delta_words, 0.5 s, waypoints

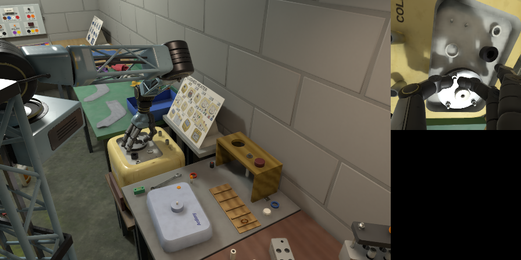R -275 844 1265, -11 99 -8, -78 -14 -61, 7, tips 0 -17 159, 30 95 176, 0 13 162, -30 95 177. Camera 878, 0 52 85, 100 0 0

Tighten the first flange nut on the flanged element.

R left 19 up 29 away 6 tipnear 1 cw 31 open 7t500497499i500523486m500504498r500526484
